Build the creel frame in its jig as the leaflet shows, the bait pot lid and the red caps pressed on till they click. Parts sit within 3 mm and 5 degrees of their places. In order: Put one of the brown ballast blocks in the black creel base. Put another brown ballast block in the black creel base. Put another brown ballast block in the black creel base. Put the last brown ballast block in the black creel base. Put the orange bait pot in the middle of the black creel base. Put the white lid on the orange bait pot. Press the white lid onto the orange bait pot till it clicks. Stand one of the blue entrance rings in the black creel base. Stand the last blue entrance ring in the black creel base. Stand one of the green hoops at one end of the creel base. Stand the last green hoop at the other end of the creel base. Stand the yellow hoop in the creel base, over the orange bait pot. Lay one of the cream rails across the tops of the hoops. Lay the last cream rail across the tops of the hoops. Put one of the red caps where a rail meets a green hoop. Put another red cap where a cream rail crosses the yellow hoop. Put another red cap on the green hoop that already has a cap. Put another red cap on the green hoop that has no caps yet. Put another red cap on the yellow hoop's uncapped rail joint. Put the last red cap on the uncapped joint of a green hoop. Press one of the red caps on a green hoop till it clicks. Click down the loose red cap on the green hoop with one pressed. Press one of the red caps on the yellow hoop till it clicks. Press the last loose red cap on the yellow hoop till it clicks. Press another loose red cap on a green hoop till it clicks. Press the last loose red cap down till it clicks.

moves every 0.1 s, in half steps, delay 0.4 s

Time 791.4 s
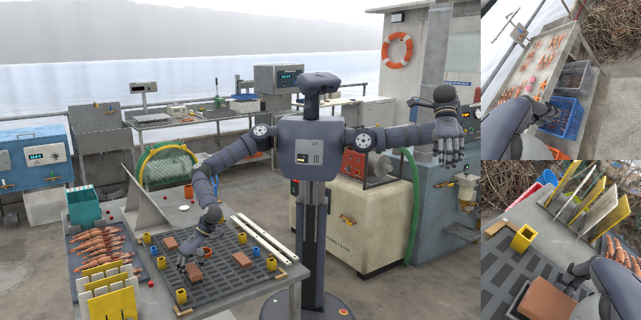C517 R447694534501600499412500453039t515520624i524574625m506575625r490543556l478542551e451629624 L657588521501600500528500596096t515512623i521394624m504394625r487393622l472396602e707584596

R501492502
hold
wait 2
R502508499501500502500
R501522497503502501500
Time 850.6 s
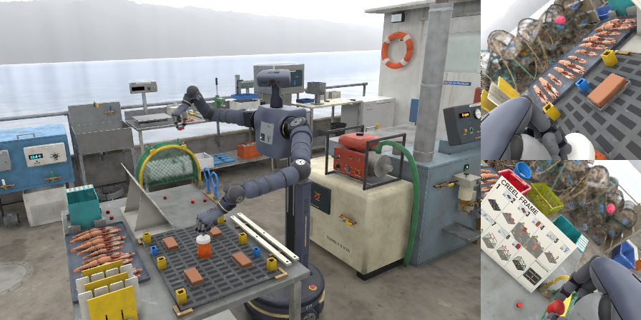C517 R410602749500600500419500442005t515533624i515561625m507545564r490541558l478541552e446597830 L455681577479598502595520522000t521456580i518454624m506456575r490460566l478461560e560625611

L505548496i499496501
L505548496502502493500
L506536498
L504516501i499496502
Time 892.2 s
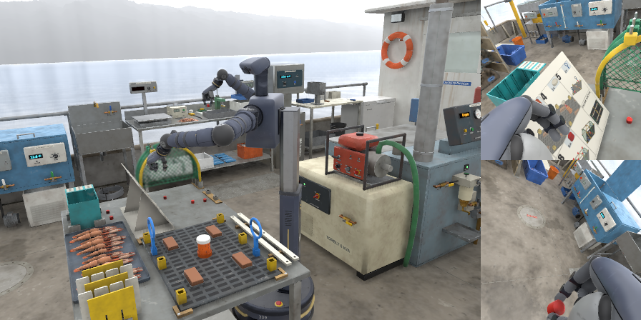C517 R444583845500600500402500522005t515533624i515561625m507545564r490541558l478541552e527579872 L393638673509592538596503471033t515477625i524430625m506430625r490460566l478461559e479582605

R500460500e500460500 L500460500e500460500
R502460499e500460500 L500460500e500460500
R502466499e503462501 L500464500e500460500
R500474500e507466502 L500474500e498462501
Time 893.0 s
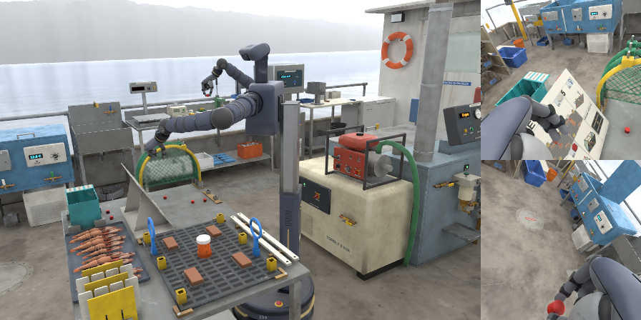C517 R444565845500600500402500522005t515533624i515561625m507545564r490541558l478541552e527562872 L393620673509592538596503471033t515477625i524430625m506430625r490460566l478461559e479564605

hold
L496496527498504501500
L492492556494510502500
L484490584492516503500
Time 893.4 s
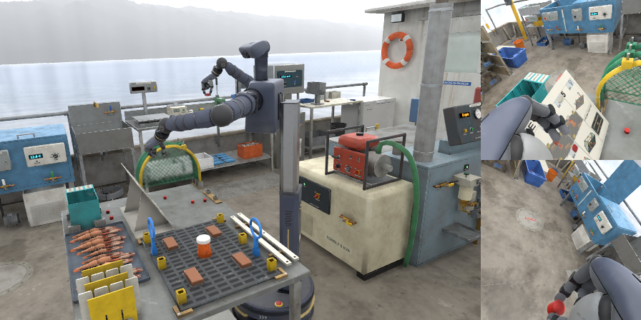C517 R444565845500600500402500522005t515533624i515561625m507545564r490541558l478541552e528559872 L393620673509592538596503471033t515477625i524430625m506430625r490460566l478461559e478561605

R499500503e498500501 L480490602492520503500e423484539
L479490611491520503500e418480549
L481488610491522505500e416482556
L484486609492524507500e421482561
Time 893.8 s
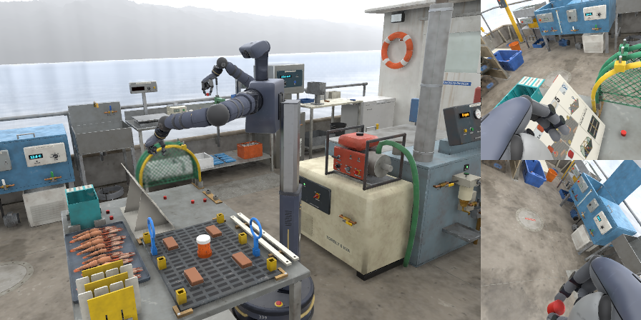C517 R444564845500600500402500522005t515533624i515561625m507545564r490541558l478541552e527559872 L392619679510593536594503467033t515477625i524430625m506430625r490460566l478461559e474561607

L487486610490524508500
L488486612490526508500
L488488612490528508500
L488492612491530510500e436486590
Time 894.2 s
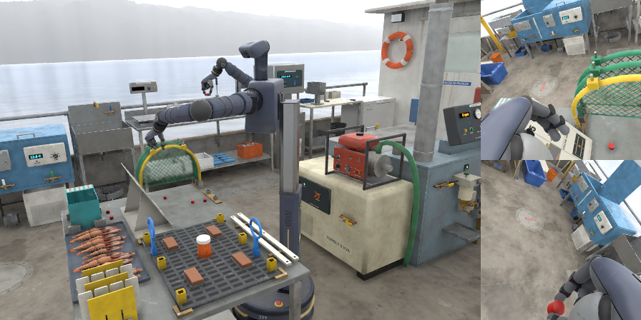C517 R444565845500600500402500522005t515533624i515561625m507545564r490541558l478541552e527560872 L387617704513595528587503451033t515477625i524430625m506430625r490460566l478461559e456558617

Re505494502 L488494612491530511500e443484593
L488498612491528511500
L487504610491528511500
L486512608493528511500
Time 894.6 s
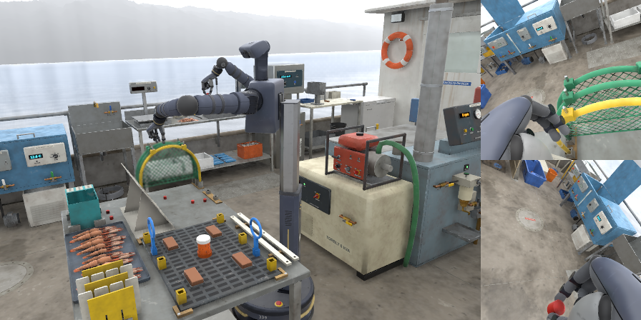C517 R444564845500600500402500522005t515533624i515561625m507545564r490541558l478541552e527560872 L385614728512598517575503434033t515477625i524430625m506430625r490460566l478461559e440554634

L484518607496526512500
L482522601496522512500e478520603
L483522592495520510500e487520598
L489516572496516508500e494520576
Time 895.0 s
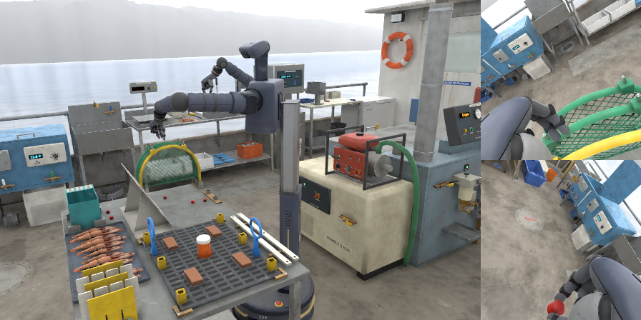C517 R444564845500600500402500522005t515533624i515561625m507545564r490541558l478541552e528559872 L381615753507599508558503419033t515477625i524430625m506430625r490460566l478461559e428553655

L493512547498512507500e498516549
L495504523e500508523
Le500502506
hold
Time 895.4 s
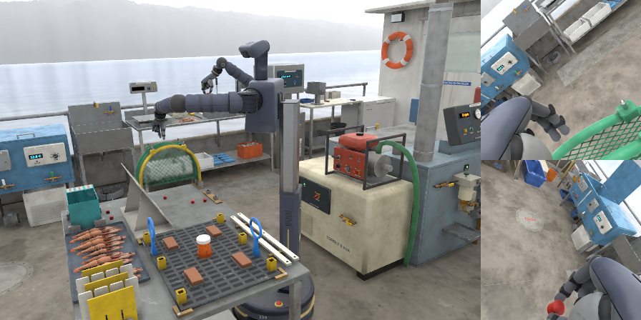C517 R444565845500600500402500522005t515533624i515561625m507545564r490541558l478541552e528559872 L378619774501600504543503410033t515477625i524430625m506430625r490460566l478461559e423558678

hold
L499520498
L502540499
L502550499
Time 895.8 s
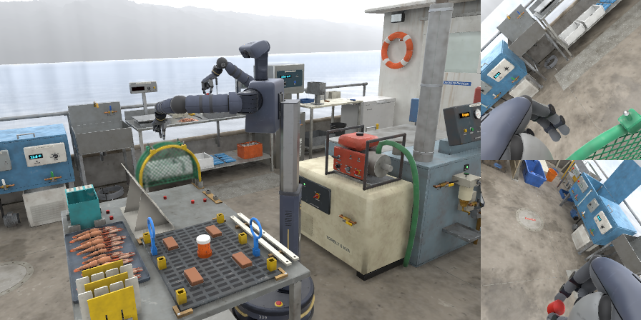C517 R444564845500600500402500522005t515533624i515561625m507545564r490541558l478541552e528559872 L377620778498600503540503408033t515477625i524430625m506430625r490460566l478461559e423560685

L499548498
L499544498e502518506
L501534497
L500518500
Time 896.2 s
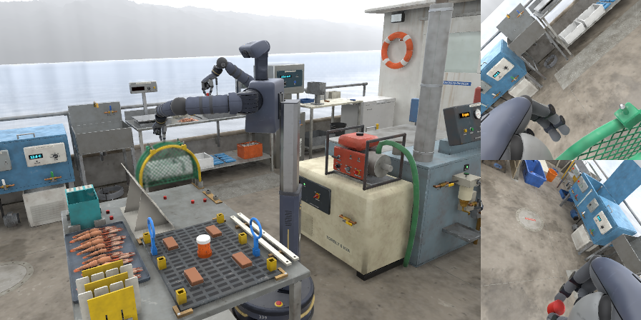C517 R444564845500600500402500522005t515533624i515561625m507545564r490541558l478541552e528559872 L377626778498600503540504408033t515477625i524430625m506430625r490460566l478461559e423562685

hold
hold
L502498499
hold
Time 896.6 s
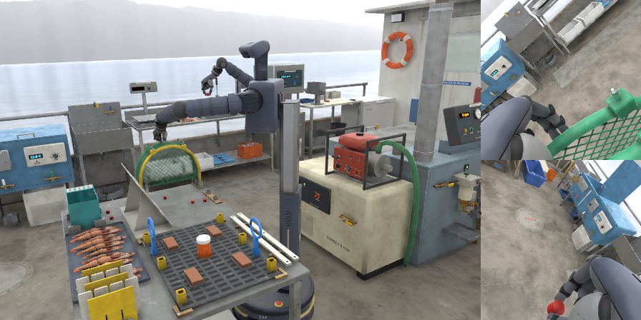C517 R444564845500600500402500522005t515533624i515561625m507545564r490541558l478541552e528559872 L377635778499600503540503408033t515477625i524430625m506430625r490460566l478461559e423567686

Lt501491500i497504500m498506500
Lt501486499i498504501m498505501
Lt501484498i499504501m498505501
Lt502484497i500504501m499505501
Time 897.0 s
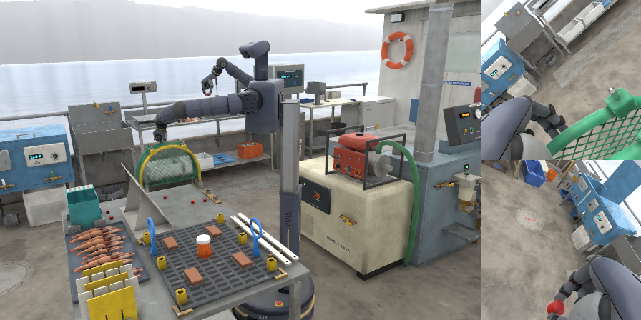C517 R444564845500600500402500522005t515533624i515561625m507545564r490541558l478541552e528559872 L377635778498600503540504408033t515477625i524430625m506430625r490460566l478461559e423567687

Lt503484496i500504500m499505501
Lt502487496i500504500m500505500
Lt502491497i500504500m500507499
Lt501487495i500504500m501507498
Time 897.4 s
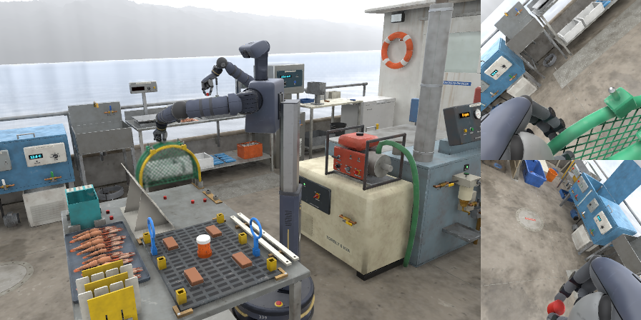C517 R444564845500600500402500522005t515533624i515561625m507545564r490541558l478541552e528559872 L377635778498600503540504408014t516463623i522434626m504435626r490460566l478461559e423567686

Lt502483492i499504500m501508498
Lt502480489i499505499
Lt501479488i499506499m500507497
Lt501479488
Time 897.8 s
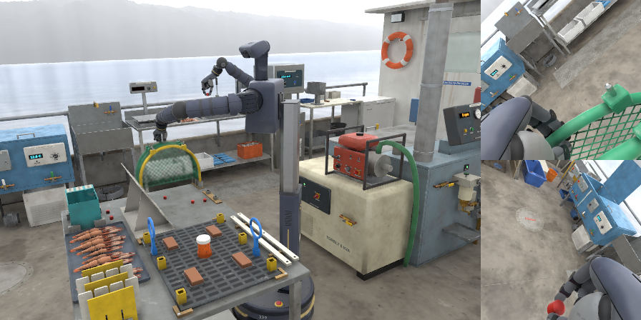C517 R444564845500600500402500522005t515533624i515561625m507545564r490541558l478541552e528559872 L377635778498600503540504408000t518453621i522437627m503440627r490460566l478461559e423567686

Lt500479487
hold
hold
L499478503
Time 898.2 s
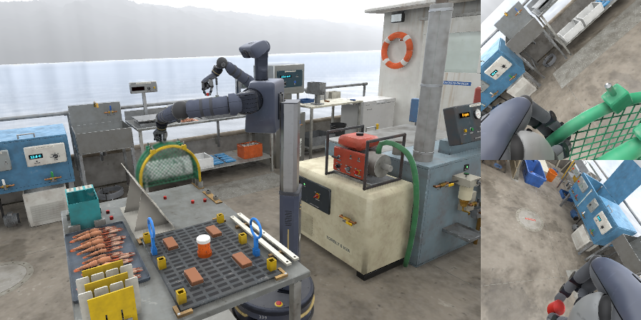C517 R444564845500600500402500522005t515533624i515561625m507545564r490541558l478541552e528559872 L377635778498600503540504408000t518451621i521437628m504440628r490460566l478461559e423567686

L499458503
L498446501
L501444497
L502436499
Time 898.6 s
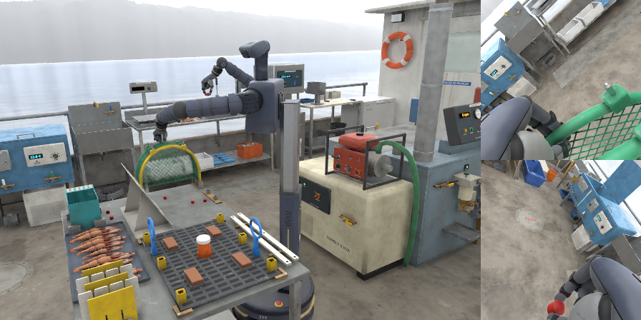C517 R444564845500600500402500522005t515533624i515561625m507545564r490541558l478541552e528559872 L377635777499600503539503408000t517451621i521437628m503439628r490460566l478461559e423567686

L501428502502498499500e501458496
L499414509502494499500
L499402515500490500500
L500396519500488500500
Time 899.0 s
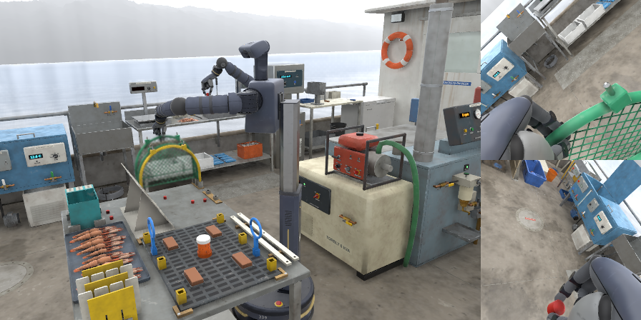C517 R444565845500600500402500522005t515533624i515561625m507545564r490541558l478541552e528559872 L377623778498600503540504408000t517450620i521436628m503439628r490460566l478461559e423562685

L500394519500486500500e509440520
L498392520500486500500e513438525
L498392520500486500500e515442531
L497394516500484500500e517446530
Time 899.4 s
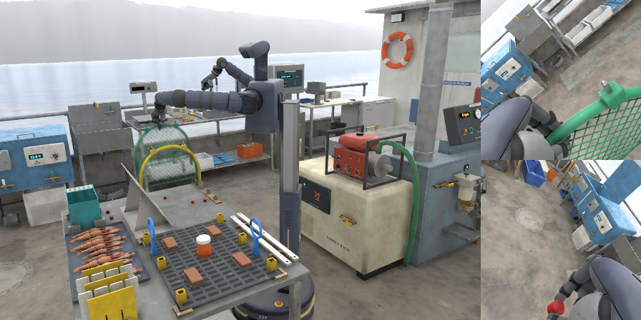C517 R444564845500600500402500522005t515533624i515561625m507545564r490541558l478541552e528559872 L377604780498600504545504411000t518450620i521436628m503440627r490460566l478461559e423552685

L499396509500482500500e519446525
L501400489500478500500e521444506
L504406463500474500500
L506428430500470500500
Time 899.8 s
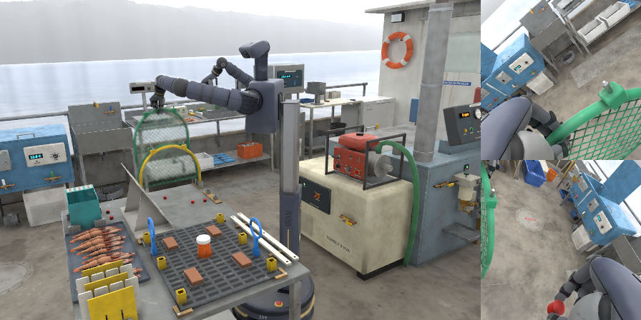C517 R444564845500600500402500522005t515533624i515561625m507545564r490541558l478541552e528559872 L376581784498600504554504416000t518450620i521436628m503440627r490460566l478461559e426540690

L508452406500468500500
L508474394500470500500e518468409
L507488392500472500500e520474409
L511494395499474498500e523484412
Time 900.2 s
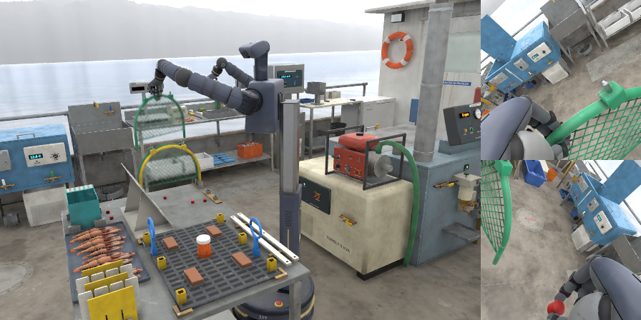C517 R444565846500600500402500522005t515533624i515561625m507545564r490541558l478541552e528559872 L376560780497600503568504427000t518450620i521436628m503440627r490460566l478461559e430528691

L511496397499474498500e526490415
L511496395497472499500e527494419
L509492396498472501500e529498425
L500490394500472500500e530500433
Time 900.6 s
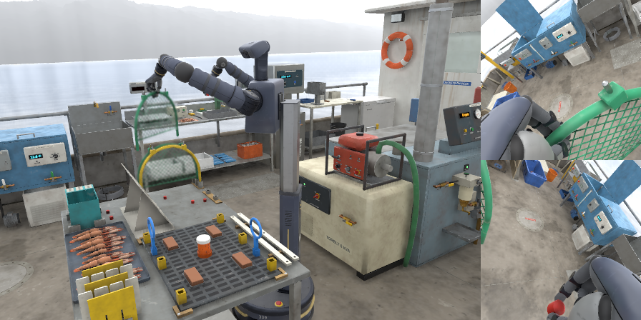C517 R444564845500600500402500522005t515533624i515561625m507545564r490541558l478541552e528559872 L378555757496600503583505444000t518450620i521436628m503440627r490460566l478461559e434521673

L489486394499470498500e529502442
L476480400499470498500e523502456
L464476407500468500500e517500471
L454472421498468501500
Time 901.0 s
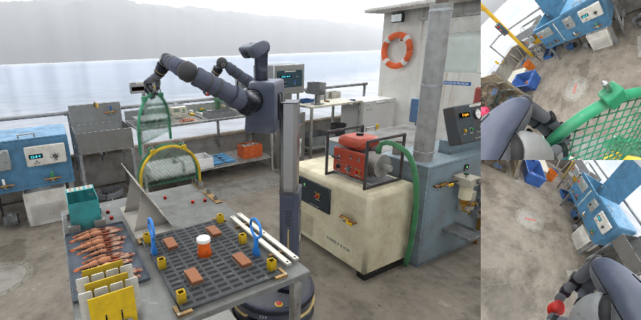C517 R444565845500600500402500522005t515533624i515561625m507545564r490541558l478541552e528559872 L380554735496600502593505463000t518450620i521436628m503440627r490460566l478461559e440519655

L450472435497472499500
L457476454498478501500
L467482471500486500500
L483490487500492500500
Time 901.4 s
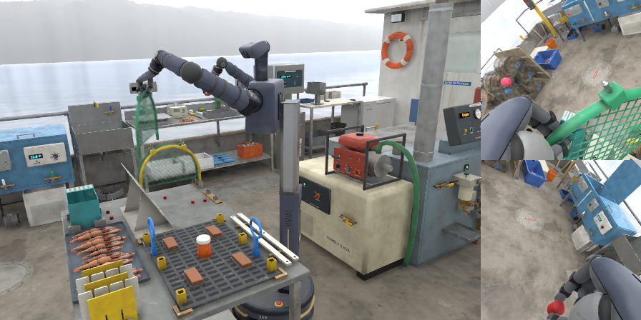C517 R444564845500600500402500522005t515533624i515561625m507545564r490541558l478541552e528559872 L374550713496600502599504486000t518450620i521436628m503440627r490460566l478461559e445520644

hold
L502498499
hold
hold
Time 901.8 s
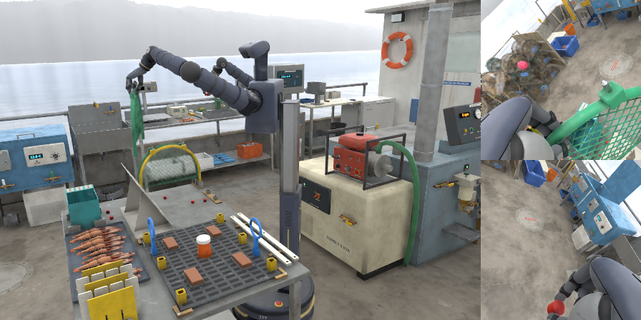C517 R444564845500600500402500522005t515533624i515561625m507545564r490541558l478541552e528559872 L365546704497600501600503500000t518450620i521436628m503440627r490460566l478461559e445519645

hold
B500500503
B500500510
B500500522
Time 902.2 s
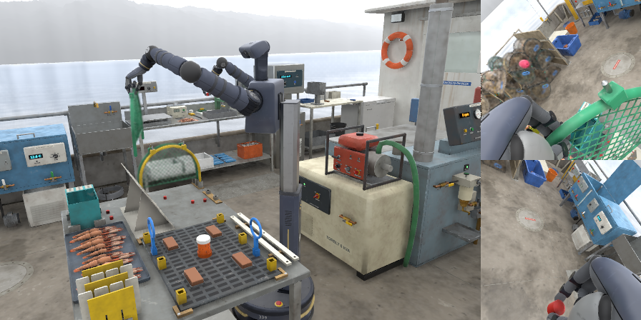C517 R444564845500600500402500522005t515533624i515561625m507545564r490541558l478541552e528559872 L365546703496600501600504501000t518450620i521436628m503440627r490460566l478461559e444519646

L501498496 B500500534
R498498494 B500500544
L501500491 B500500553
B500500561
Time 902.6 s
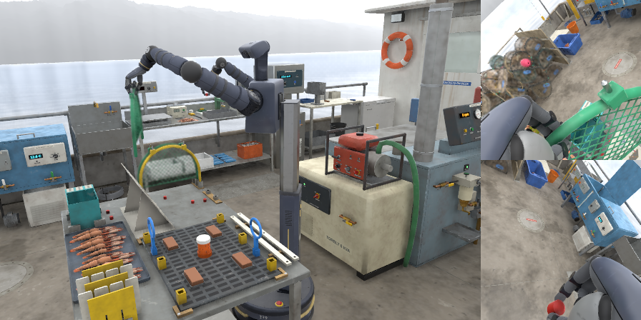C517 R442565844500600500402500520005t515533624i515561625m507545564r490541558l478541552e526559872 L365546701496600500600504503000t518450620i521436628m503440627r490460566l478461559e445519645

B500500568
R501500497 B500500573
L504496499 B500500576
B500500578
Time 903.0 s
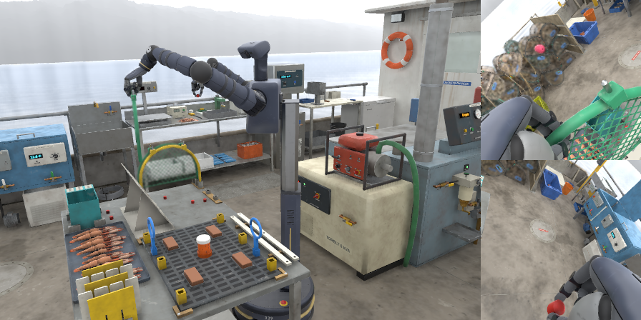C517 R427564828500600500400500506005t515533624i515561625m507545564r490541558l478541552e508559869 L372546676496600500598504517000t518450620i521436628m503440627r490460566l478461559e457519633

B500500578
B500500577
B500500573
B500500567
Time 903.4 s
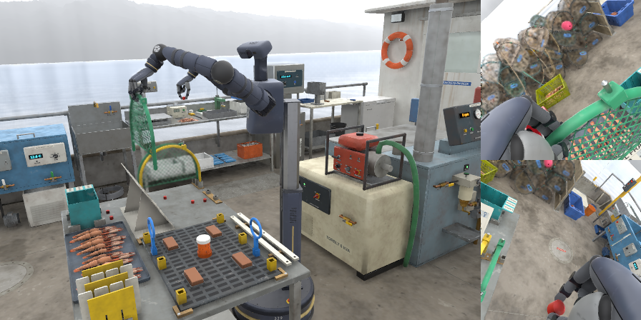C517 R408565801500600500401500484005t515533624i515561625m507545564r490541558l478541552e479559859 L388545640496600499592504538000t518450620i521436628m503440627r490460566l478461559e481519618

L501498504 B500500560
L499498504 B500500553
B500500544
R499500504 B500500533
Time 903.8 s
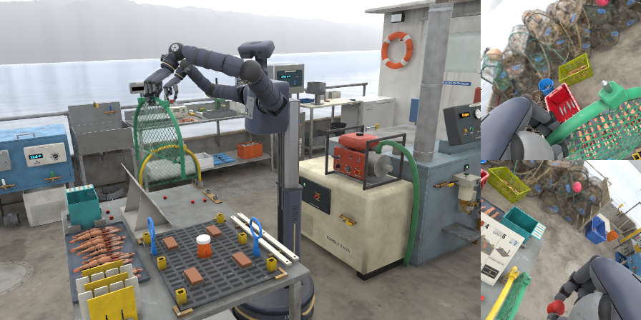C517 R396565769500600500408500462005t515533624i515561625m507545564r490541558l478541552e451559842 L413546607497600499581504558000t518450620i521436628m503440627r490460566l478461559e509519607

L499498504 B500500522
R500500506 L498498505 B500500510
L496498506
hold
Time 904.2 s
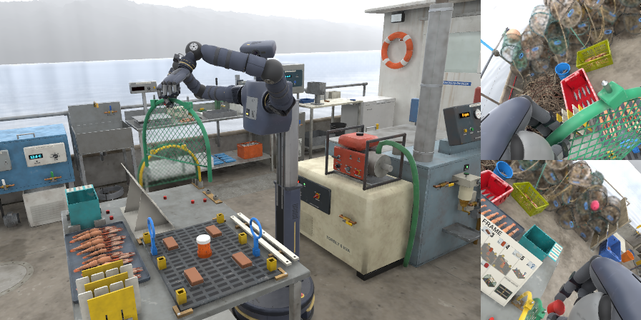C517 R392564747500600500415500448005t515533624i515561625m507545564r490541558l478541552e434559826 L434546590497600498571504570000t518450620i521436628m503440627r490460566l478461559e529519604

hold
hold
R502498499
L504498499
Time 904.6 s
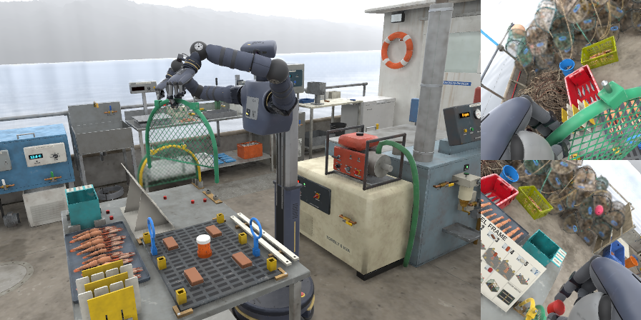C517 R391564743500600500416500446005t515533624i515561625m507545564r490541558l478541552e431559822 L437546587497600498569504572000t518450620i521436628m503440627r490460566l478461559e534519604

hold
hold
hold
L512516485500490500500
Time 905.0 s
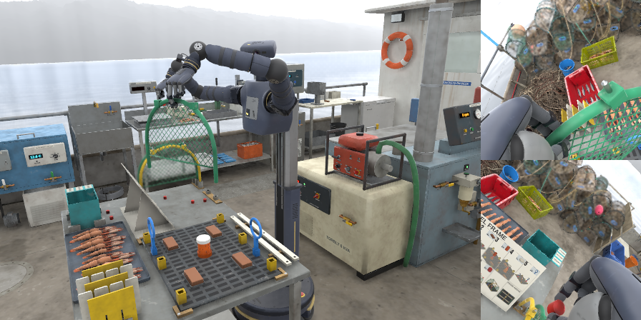C517 R391564743500600500416500446005t515533624i515561625m507545564r490541558l478541552e431559822 L437546587497600498569504572000t518450620i521436628m503440627r490460566l478461559e534519604

L526536466500480500500
L541554446500472500500
L548564435500466500500
L551570432500464500500e528524484
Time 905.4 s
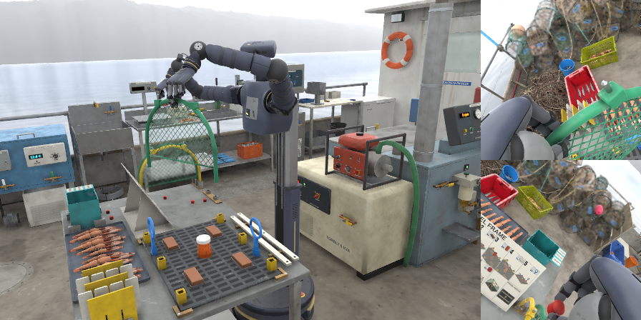C517 R391564744500600500416500446005t515533624i515561625m507545564r490541558l478541552e431559822 L437546588497600498569504572000t518450620i521436628m503440627r490460566l478461559e534519604

L551570434499462498500
L549568434499462498500
L549570434500462500500
L551570434500460500500
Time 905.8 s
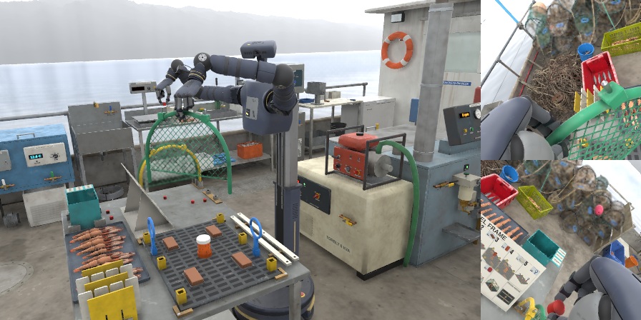C517 R391564743500600500416500446005t515533624i515561625m507545564r490541558l478541552e431559822 L446558575497600497551504586000t518450620i521436628m503440627r490460566l478461559e539524600

L551570432499460498500
L551570432499462498500
L551570432500462500500
L551570434500462500500
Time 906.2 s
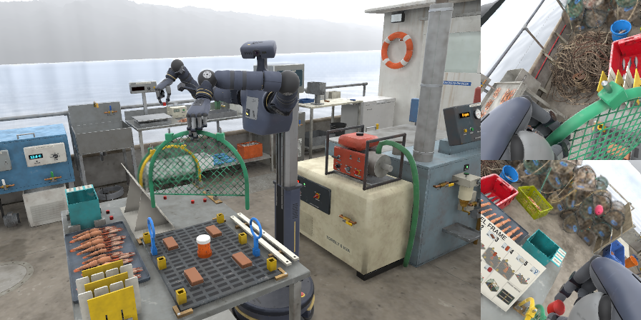C517 R391564744500600500416500446005t515533624i515561625m507545564r490541558l478541552e431559822 L457574561498600497524503597000t518450620i521436628m503440627r490460566l478461559e544530597

L549570434498462501500e494540489
L549570434498462501500e490542491
L549572434500464500500e483538493
L539576447499470498500
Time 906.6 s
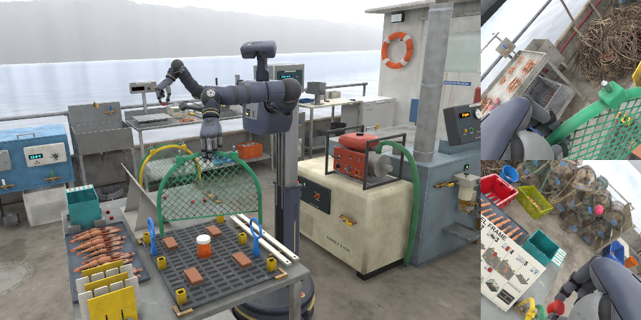C517 R391564743500600500416500446005t515533624i515561625m507545564r490541558l478541552e431559822 L468590546500600497495503600000t518450620i521436628m503440627r490460566l478461559e545537594

L528578463499478498500
L513564483498488501500
L503546497
L501522502
